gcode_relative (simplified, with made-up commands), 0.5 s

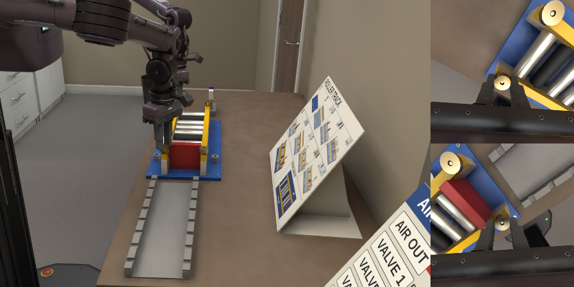R 429 -56 90, 0 0 -100, -54 -84 0, 24. L 429 338 80, -1 0 -100, 46 -89 0, 24. Base. Camera 565 -1103 573, 0 91 -42, 100 1 3

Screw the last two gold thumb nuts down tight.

T1 G91 G1 X0.3 Y-0.1 Z-1.0 A-0.2 B-0.2 C-59.7 S16.6
T2 G91 G1 X-0.3 Y0.0 Z-0.1 A-0.3 B0.0 C-59.2 S0.3
